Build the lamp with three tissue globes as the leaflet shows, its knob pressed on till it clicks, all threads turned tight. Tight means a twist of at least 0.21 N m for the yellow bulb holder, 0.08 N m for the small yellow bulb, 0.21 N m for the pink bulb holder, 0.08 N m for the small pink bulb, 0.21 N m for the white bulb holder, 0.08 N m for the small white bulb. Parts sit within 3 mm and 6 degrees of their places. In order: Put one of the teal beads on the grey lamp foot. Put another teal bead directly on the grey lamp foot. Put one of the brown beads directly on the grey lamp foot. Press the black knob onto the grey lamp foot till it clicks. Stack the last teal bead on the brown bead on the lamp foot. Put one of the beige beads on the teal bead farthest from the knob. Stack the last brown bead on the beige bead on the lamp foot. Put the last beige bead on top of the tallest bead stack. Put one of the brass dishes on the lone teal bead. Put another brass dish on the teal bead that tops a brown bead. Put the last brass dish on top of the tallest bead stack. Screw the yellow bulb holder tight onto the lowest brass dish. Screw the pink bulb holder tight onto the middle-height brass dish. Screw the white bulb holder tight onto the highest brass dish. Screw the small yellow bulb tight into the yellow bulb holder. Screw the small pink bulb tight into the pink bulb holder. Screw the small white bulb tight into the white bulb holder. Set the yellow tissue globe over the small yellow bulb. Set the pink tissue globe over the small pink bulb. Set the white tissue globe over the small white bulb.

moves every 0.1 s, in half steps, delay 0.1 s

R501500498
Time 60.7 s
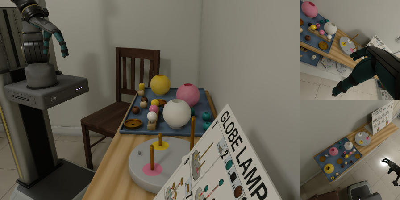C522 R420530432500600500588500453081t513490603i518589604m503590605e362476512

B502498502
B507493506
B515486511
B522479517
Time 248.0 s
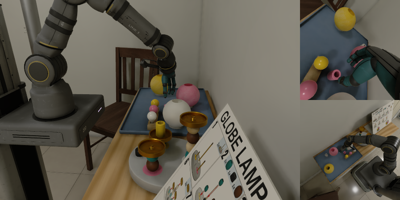C522 R515581458496599491538510592042t513512605i518567605m503567605e449485423

R500504498500498500500
hold
hold
R500516496
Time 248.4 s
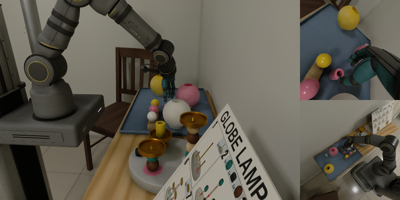C522 R515582458496599491536510593042t513512605i518567605m503567605e449485423

R499532492
R497544492
R497542494
R498536496
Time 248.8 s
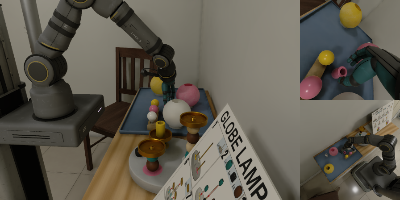C522 R515587457496599490537510592042t513512605i518567605m503567605e452487422

R498528496
R500516496
hold
hold
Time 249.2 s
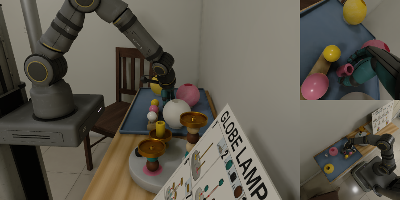C522 R514592456496599491537510593042t513512605i518567605m503567605e455489421

hold
Rt500503500i500497500m500498500
Rt500505500i500495500m500495500
Ri500495500
Rt500505500i500495500m500495500
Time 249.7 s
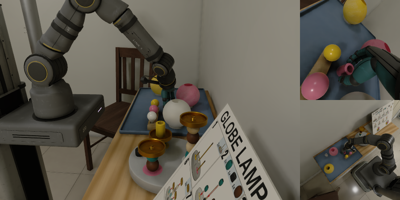C522 R514592456496599491537510593035t513515605i517562605m503563605e455489421

Rt500504500i500495500m500496500
Rt500504500i500495500m500496500
Rt500505500i500495500m500496500
Rt500505500i500494500m500496500
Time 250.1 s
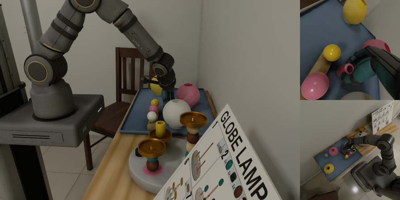C522 R514592456496599491537510593026t513519605i517558606m503559605e455489421

Rt500500499i500499500m500496501
Rm500496500
hold
Rt501512498i500491498
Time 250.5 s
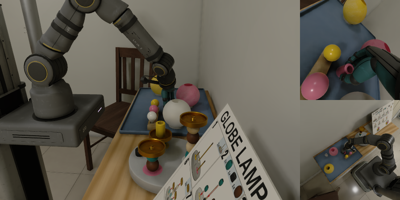C522 R514592456496599491537510593024t513519604i518557606m503555606e455489421

Rt501521495i500486496m500496498
hold
R500496500m501495497
R500480500t502517495
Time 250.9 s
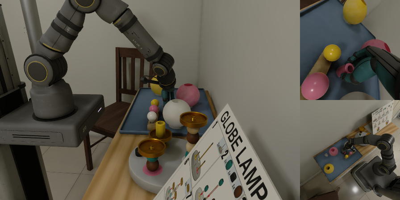C522 R514592456496599491537510593020t512522604i519555606m503555605e455489421

R500458498
R499430492
R498410482500502500500
R494402463
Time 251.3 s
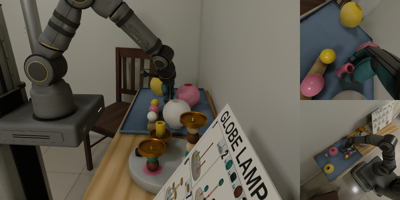C522 R514582455497599491537510592020t513522604i519555606m504555605e448484422

R492404447500504500500t502520494i498486495m500494498
R488412424500506500500t503522493i498484495m500493498
R486420408500506502500t503524492i498483494
R483434394500506502500m500492497
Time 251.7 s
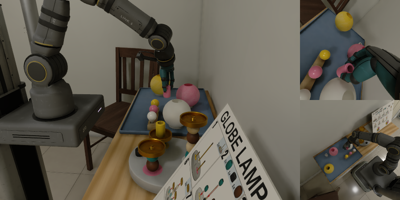C522 R512566443497600491540510591020t513522604i518555606m503554605e437479421

R483446383500508502500
R481458377500508500500
R482468373500508500500
R480478371500508500500
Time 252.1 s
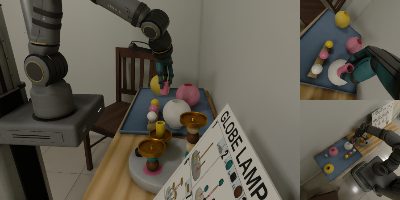C522 R509558425496600491543510590020t513522604i517555606m503554605e433478419

R480486369500508502500
R480494369500508502500
R480500369500508502500
R480506369500508500500
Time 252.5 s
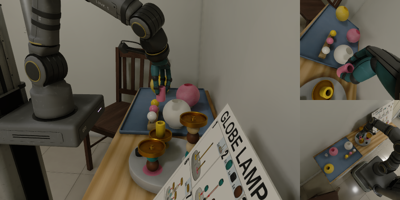C522 R506555402496600492548510587020t513522604i517555606m503554605e432478415

R480512371498508500500
R480518373498508500500
R481524381
R483530398500506500500
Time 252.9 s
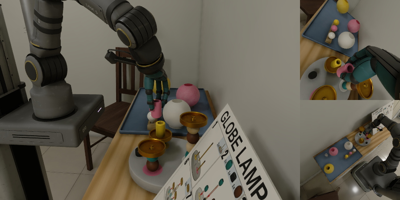C522 R501558376495600492552510585020t513522604i517555606m503554605e438482405

R487534420
R492538449
R497540472498502500500
R499530488t501524491m501493497
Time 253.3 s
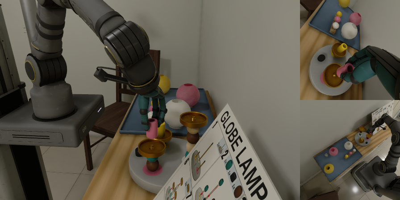C522 R500564366495600492554509584020t513522604i517555606m503554605e441486400

hold
hold
hold
hold
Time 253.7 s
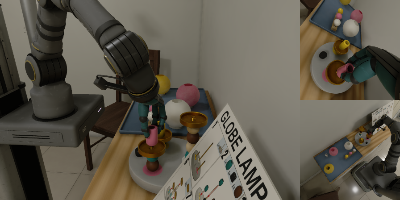C522 R499567365495600491554510583020t513522604i517555606m503554605e443487398

hold
R502500500502500500500
R502500500504500500500
hold
R500500500504500500500
R500500502504500500500
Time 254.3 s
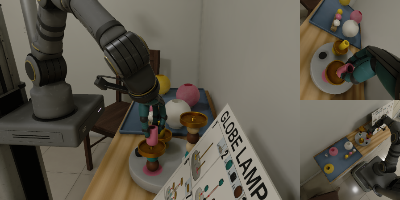C522 R500567365495600493554509584020t513522604i517555606m503554605e443487398

R500500500506500501500
R502502500
R502502500504500498500
R500502500504500498500
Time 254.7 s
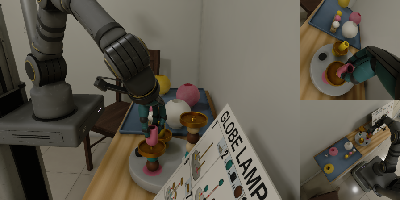C522 R500567365495600496554506584020t513522604i517555606m503554605e443488397

R500502500504500498500
R500506500
R500508500502500500500
R500512500
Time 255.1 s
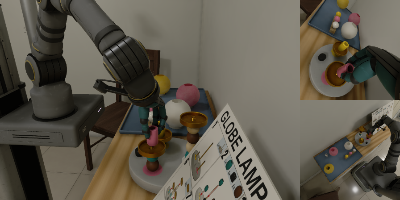C522 R500568365495600498554504584020t513522604i517555606m503554605e444488396

R500512500
Rt501523492i500482493
R502504500500504500500
R502500500500518500500
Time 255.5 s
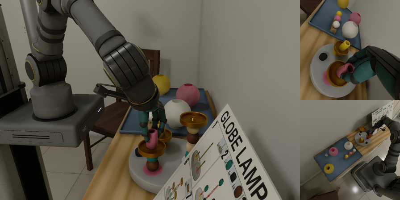C522 R499570365495600499554504584020t513522604i518554605m503554605e444489396

R502500500500538500500
R502500500500564500500
R504500500500584500500
R504500500500596500500
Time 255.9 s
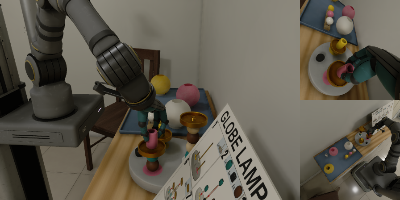C522 R500570365495600500575504566020t512522604i518554605m503554605e440485400

R504500498500600500500
R504500498500600500500
R502500498500600498500
R502500498500598498500
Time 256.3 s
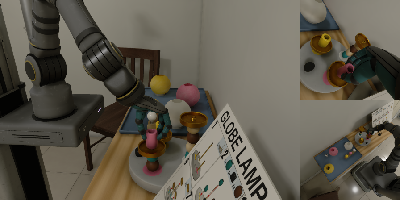C522 R500570365495600503599504511020t511521604i518554605m503554605e432479408

R502500498500596500500t504524492
R502500498500586500500
R502500498500576500500
R502500500500568500500e504498535
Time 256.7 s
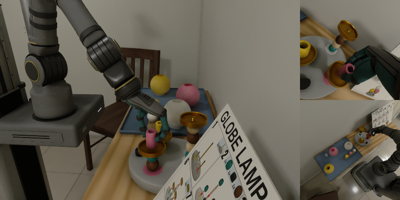C522 R500570365498600505589504456020t511522604i518554605m503554605e428477415

R502500500500566500500
R502500500500566500500
R502500498498570500500t506524492
R500500498498578500500e554518572
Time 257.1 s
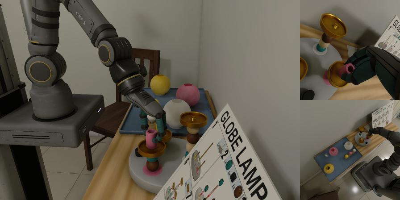C522 R500570365499600506569505427020t510522604i518554605m503555605e430477420

R500500498498590500500
R500498498498598500500
R500498498498600500500
R502500500500592500500
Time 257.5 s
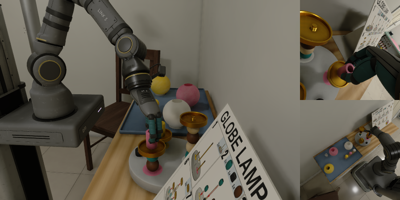C522 R500570365503600505524504403020t512522604i518554605m503555605e441482433

R502500500500582500500
R502500500500556500500
hold
hold
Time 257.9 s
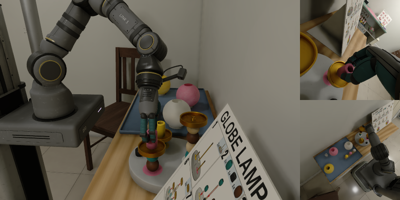C522 R500570364505600502472503404020t511522604i518554605m503555605e453491441

hold
Rt505520494i499486495m501494498
Rt502508498i499495498m500498499
Rt500499500i500501500m500501500
R502500500502498500500t500499500i500501500m500501500
R502500500506478501500t500498500i500501500m500501500
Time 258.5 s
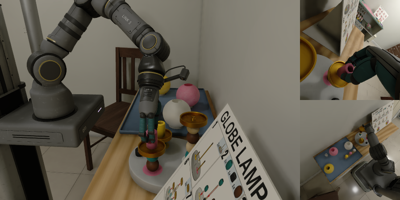C522 R500570364505600502471503404022t511521604i518556605m503556605e453491441

R500502498510452501500t500498500i500501500m500502500
R500502498516422502500t501495500i500505500m500504500
R500504498522398504500t501493500i500509499m501509499
R502502498523386507500i500508500m501507500
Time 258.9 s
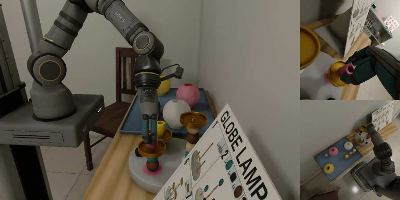C522 R500570365502599510503510401030t511517604i518560606m503560605e445483432

R504500496521380508500t501497500
R506496497519380512500
R506498499516378516500
R506500503514378518500
